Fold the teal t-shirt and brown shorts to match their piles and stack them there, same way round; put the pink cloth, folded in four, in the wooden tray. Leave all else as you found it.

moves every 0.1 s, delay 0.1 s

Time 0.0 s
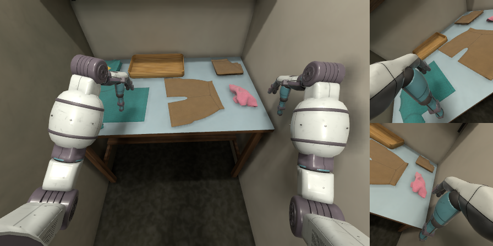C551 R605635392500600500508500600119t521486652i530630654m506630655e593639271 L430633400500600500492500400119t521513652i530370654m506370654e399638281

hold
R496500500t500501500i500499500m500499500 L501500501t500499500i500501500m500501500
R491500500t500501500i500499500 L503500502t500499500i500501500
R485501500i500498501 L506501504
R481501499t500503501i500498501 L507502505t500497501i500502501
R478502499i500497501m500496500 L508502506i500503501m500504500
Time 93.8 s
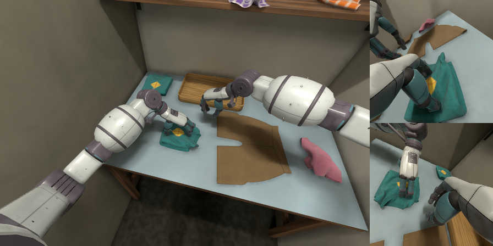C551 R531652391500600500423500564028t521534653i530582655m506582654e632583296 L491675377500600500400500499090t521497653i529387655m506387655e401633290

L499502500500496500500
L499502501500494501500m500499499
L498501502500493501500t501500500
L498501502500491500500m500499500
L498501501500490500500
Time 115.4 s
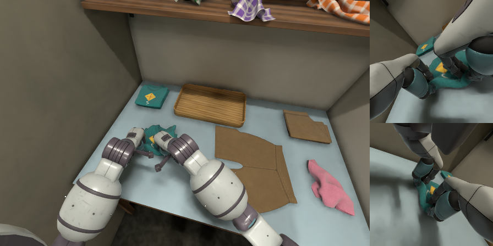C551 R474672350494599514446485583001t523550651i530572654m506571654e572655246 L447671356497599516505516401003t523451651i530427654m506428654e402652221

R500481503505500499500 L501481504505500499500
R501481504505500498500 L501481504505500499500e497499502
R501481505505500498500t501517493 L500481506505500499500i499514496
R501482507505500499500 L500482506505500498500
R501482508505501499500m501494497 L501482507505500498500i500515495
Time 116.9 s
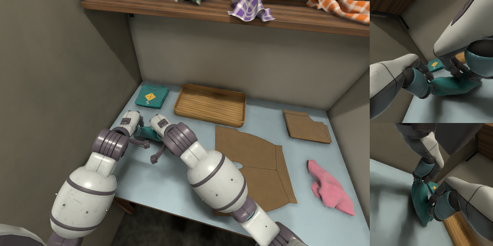C551 R475651358500594533445472579001t523550651i530572654m506570653e570653254 L448650365502594535506535406003t523451652i530428655m505428655e402652225

hold
hold
R500497501501500500500e508496507 L500497502
R501493503e512493513 L500494504501500500500
R501491506502500500500e512492515 L501491506502500499500
R500491507502500500500e509493515 L501490506503500499500
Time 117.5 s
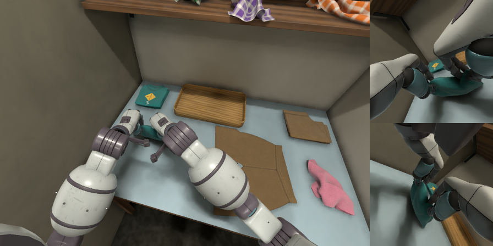C551 R475649360500594535445471578001t523550651i530572654m506570653e574651258 L448648367503593536506536407003t523451652i530428655m505428655e402652227

R500488508503500499500 L500488507503500499500
R500486509503499499500 L499486509503500499500
R499486509503499499500i499484494 L498486510504500499500
R498485511504500499500 L498486511504500499500
R498485512504500499500 L498485512504500499500
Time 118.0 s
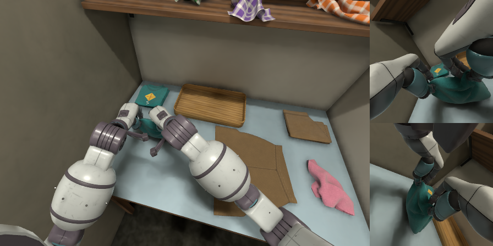C551 R475641365502591540444467576001t522550651i529572655m506570653e574649265 L448640372504591542507542409003t523451652i530428655m505428655e403652231

R497485512504500499500 L498484512504500499500
R496484513504500499500e497494513 L497485513504500499500
R495484513505500499500e503489520 L496485514505500499500
R494484514505500499500e508485526 L494484515505500499500
R493485515504500499500e502487524 L492485515504500499500
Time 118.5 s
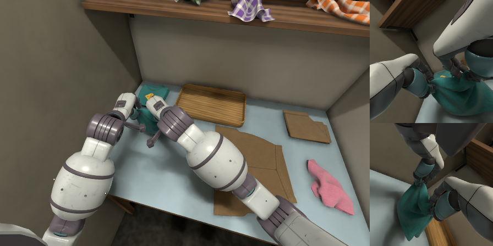C551 R473633373504588547443463574000t522551651i529573655m506570653e575644274 L446632379506587549508548413003t523451651i530428655m505428655e402652237

R490483517504500500500e493491520 L490483516504500499500
R488484517504500500500 L488484516505500499500
R487486516504500499500 L487486517505500499500
R487486517505500499500 L486486518505500499500
R487488518504500499500 L487488518504500498500
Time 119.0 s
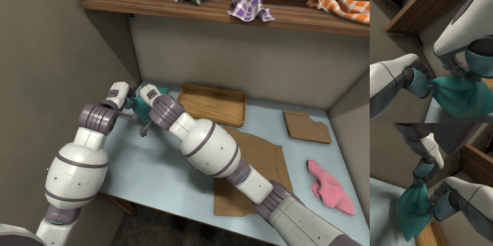C551 R467624382505584554443458571000t522551651i529573655m506570653e569640283 L440623389508583555509555417003t523451651i530428655m505428655e399650244

R488492518504500499500 L488493518504500499500
R489494518 L489493519504500499500
R490496518502500500500 L489496518
R490495519502500500500 L490496518502500500500e492493513
R490496518 L490497518
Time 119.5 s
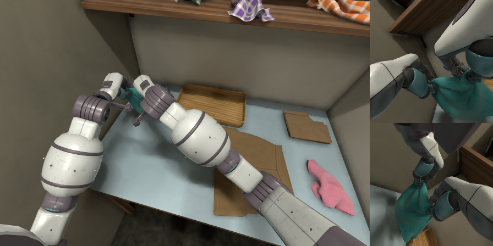C551 R461621392506582557443456569000t522551651i529573655m506570653e562636290 L434620399509580559509558419003t523451651i530428655m505428655e396647251

R491497518502500500500 L491497518501500499500
R492498517 L492498517501500499500
R493499516 L492498516
R493498515501499500500 L493498515502500500500
R494499514 L493498514
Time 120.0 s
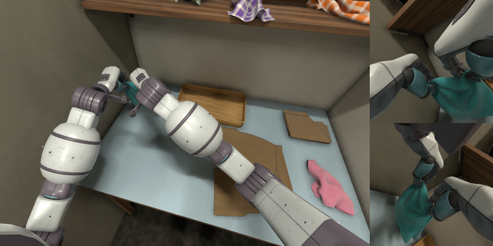C551 R457620401507581559442455568000t522551651i529573655m506570653e557633295 L430619408509579560510560420003t523451651i530428655m505428655e394645257

R494499512501500500500e496493509 L494499512
R495499510e496494507 L495500511
R496499509501500500500 L497500509
R498500505 L498500505
hold
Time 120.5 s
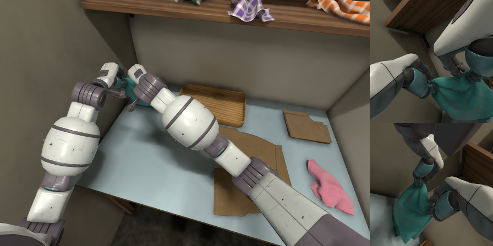C551 R454620406507580560442455568000t522551651i529573655m506570653e555630298 L428619413509579561510560421003t523451651i530428655m505428655e393643261

hold
hold
hold
hold
hold
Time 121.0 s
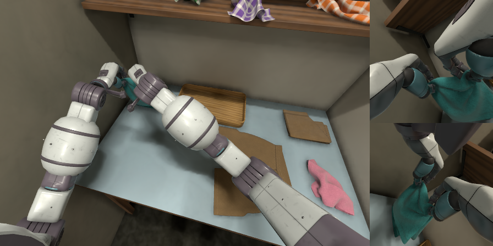C551 R454620406507580560442454568000t522551651i529573655m506570653e555630298 L428619413509579561510560421003t523451651i530428655m505428655e393644261

hold
hold
hold
hold
hold
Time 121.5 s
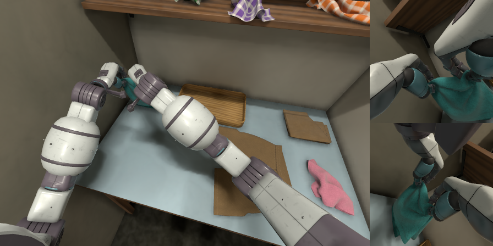C551 R454620406507580560442454568000t522551651i529573655m506570653e555631298 L428619413509579561510560421003t523451651i530428655m505428655e393644261

R501500505 L501500504
R501500510 L501500509
R501500514 L501500514
R501500515 L501500517
R501500518 L501500518
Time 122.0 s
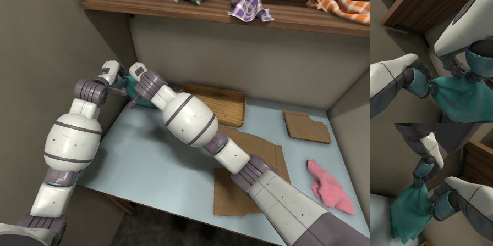C551 R455620411507580559442455568000t522551651i529573655m506570653e555629299 L428619418509579561510560421003t523451651i530428655m505428655e394643264

R501499520 L501500520
R502500522 L502500521
R502500523 L502500523
R503500525 L503501525
R503500526 L503500526
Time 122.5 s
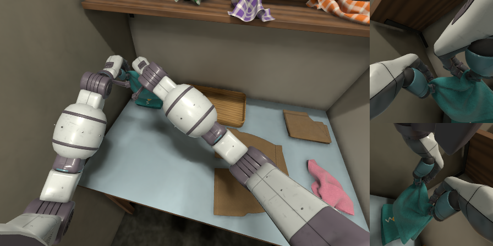C551 R456620424507580559442455568000t522551651i529573655m506570653e552624305 L429619430509579561510560421003t523451651i530428655m505428655e398640276

R504501527 L504500527
R504500528e498485514 L504500528
R504501528 L504501528
R505500529 L504501528
R505501530 L505501530
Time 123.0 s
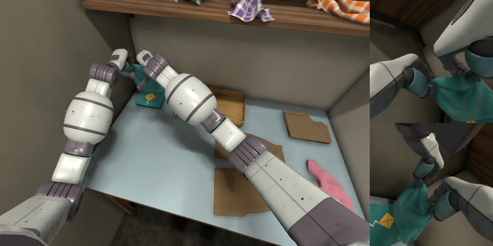C551 R458621437507580559442455568000t522551651i529573655m506570653e551618311 L431619444509579561510560421003t523451651i530428655m505428655e402637285

R506501531 L506502531
R507502532e497479516 L507502532
R507504533e503472520 L506503533
R507504531e501473518 L507504531
R506505527e499476515 L506505527
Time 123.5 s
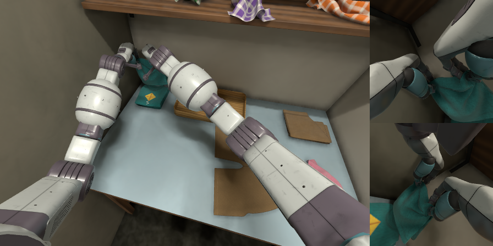C551 R462622456507580560442455568000t522551651i529573655m506570653e549604321 L435621462510579561510560420003t523451651i530428655m505428655e411629301

R504506521e500478513 L504505521
R503505515e502480512 L503506515
R502508509e502486508 L502509509
R502512506e500493504 L501511506
R502515504499500500500e498498502 L501514504500500500500
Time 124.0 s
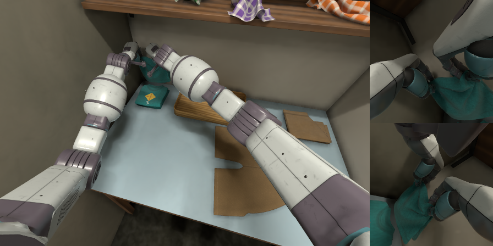C551 R464626464507580560442454568000t522551651i529573655m506570653e549595326 L437625470509579561510560421003t523451651i530428655m505428655e415626307

R501517502e499497502 L501517502
R500516501e500497502 L500517501499500500500
R500512501499499501500e500497501 L500513501
R500507500e499498501 L501507500
R500503500500500500500e500499500
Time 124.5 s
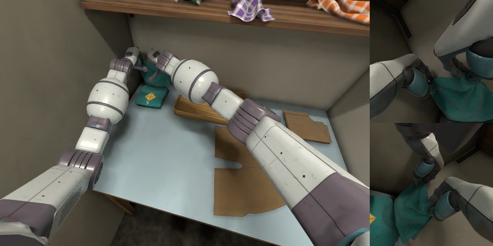C551 R464634464506581558442456568000t522551651i529573655m506570653e548594326 L437633471510580560510559420003t523451651i530428655m505428655e416627306

hold
L500500500
hold
hold
hold
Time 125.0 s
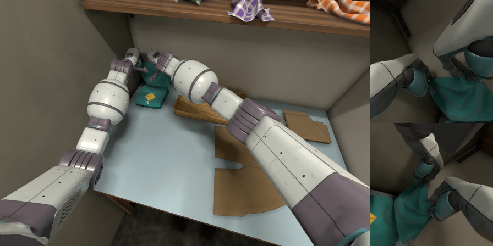C551 R464634464507581558442455568000t522551651i529573655m506570653e548594326 L437633471509580560510559420003t523451651i530428655m505428655e416627306

hold
hold
hold
hold
R500503499 L500502499
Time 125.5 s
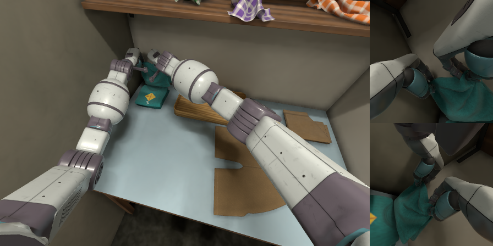C551 R464634464507581558442455568000t522551651i529573655m506570653e548594326 L437633471510580560510559420003t523451651i530428655m505428655e416627306

R500505498 L499505498
R500508497499500500500 L499508497499500501500
R500508496 L499509496
R499509495499500500500 L499509495
R499511494 L499511493499500500500
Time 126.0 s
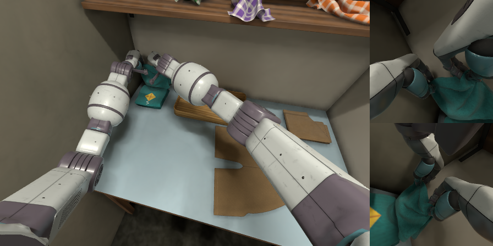C551 R463638462507582557442456569000t522551651i529573655m506570653e548596325 L437637469509580559509558419003t523451651i530428655m505428655e416628304

R499511493499500501500 L499511492
R499511491498500501500 L498511491499500500500
R498511490 L498511490498500500500
R498509489499500500500 L498509489498500501500
R498510488498500500500 L498510488498500501500
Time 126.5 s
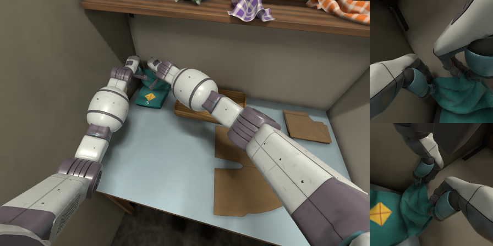C551 R462643457506583556442457570000t522551651i529573655m506570653e550600323 L436642464508582557509556418003t523451651i530428655m505428655e414631300

R498510488498500501500 L498510488498500500500
R497508488498500501500 L498509488498500500500
R498509488497500501500 L497508488498500501500
R498508488 L497507489498500501500
R499507490498500500500 L498507489498500500500
